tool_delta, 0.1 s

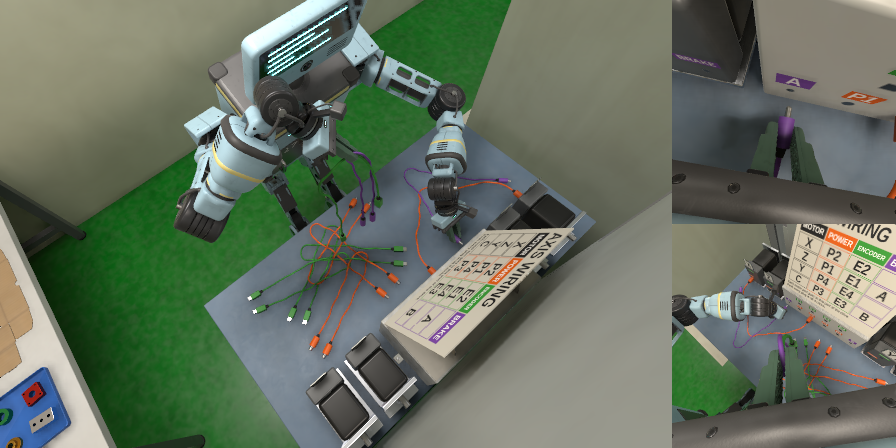R -11 652 480, 62 79 0, 1 0 -100, 5. L 321 1152 495, 32 87 -38, -76 0 -65, 16. Base. Camera 1198, -6 90 43, 100 7 0

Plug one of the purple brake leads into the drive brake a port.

R500500500500500500495 L505499502500501500484 B500500500
